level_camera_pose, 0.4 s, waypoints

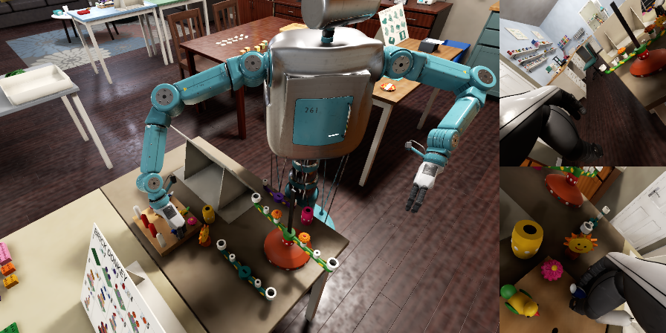R -293 840 590, -13 98 12, 68 17 -71, 15, tips 15 30 124, 21 59 125, 4 61 125. L 504 702 584, -14 97 -22, 52 26 82, 59, tips 15 -10 124, 21 -83 125, 4 -84 125. Base. Camera 1628, -2 67 74, 100 3 0
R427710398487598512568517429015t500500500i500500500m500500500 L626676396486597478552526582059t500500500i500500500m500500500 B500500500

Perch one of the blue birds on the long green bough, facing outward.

R435693395488599511568517429000t500504499i500498499m500499500 L626675396487597478552526582059t500501500i500499500
